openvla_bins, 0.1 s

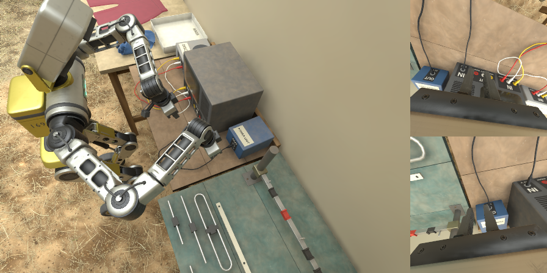R 36 50 869, 25 34 91, -45 -79 42, 22. L -129 -99 942, 24 33 91, -48 -78 41, 22. Base. Camera 1732, 7 -50 -86

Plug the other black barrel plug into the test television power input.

done
